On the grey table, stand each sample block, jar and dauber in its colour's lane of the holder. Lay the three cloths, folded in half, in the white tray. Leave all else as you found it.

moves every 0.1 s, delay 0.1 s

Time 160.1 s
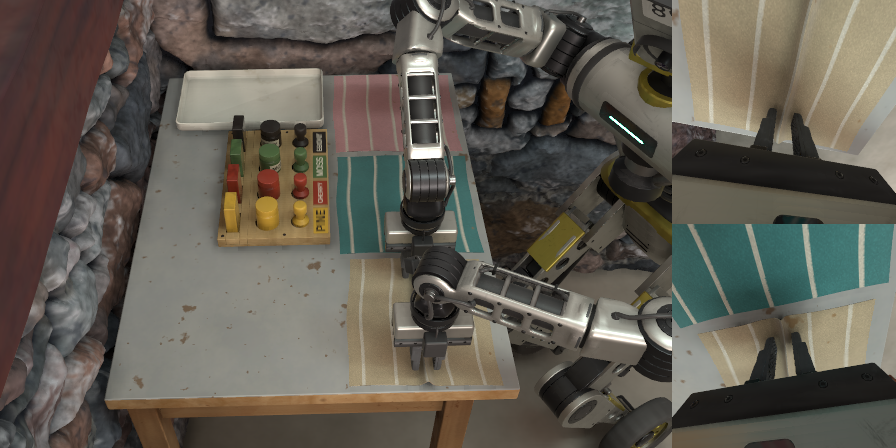C548 R530750449500600500600500502022e532663513 L531751404500600500600500503022e598696379

hold
hold
hold
R499504500501500500494 L499505499500500500494
hold
R499504500500500500497
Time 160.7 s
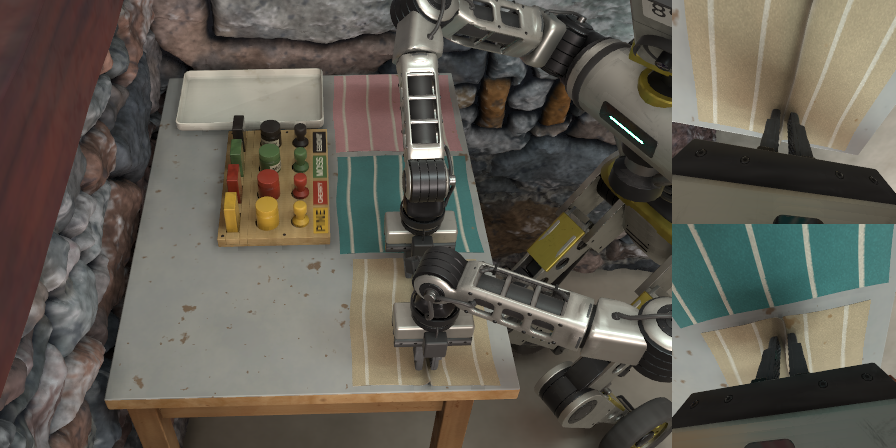C548 R530750449500600500600500502012e532663513 L531751404500600500600500502012e598696379

hold
R499504501500500500497 L499505500500500500496
hold
R499505501500500500504 L500505500500500500497
hold
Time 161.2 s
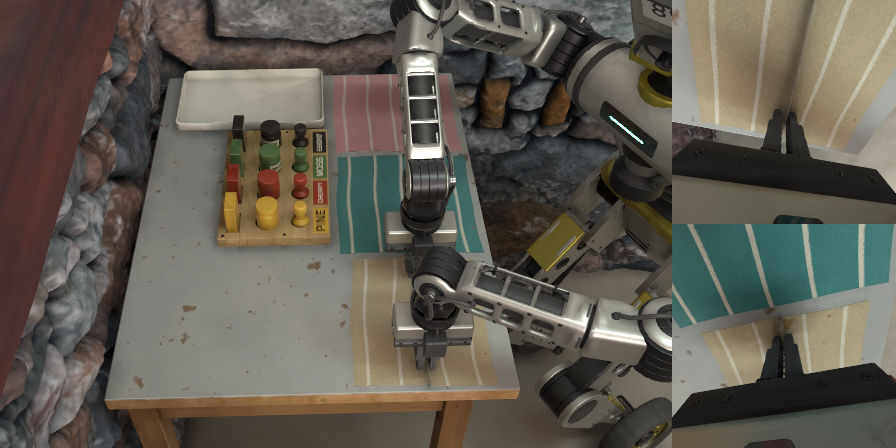C548 R530750449500600500600500502004e532663513 L531751404499600499600501502003e598696379

R499504501501500500495
hold
L500506500
R499505500
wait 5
R499504501
hold
hold
R499505500
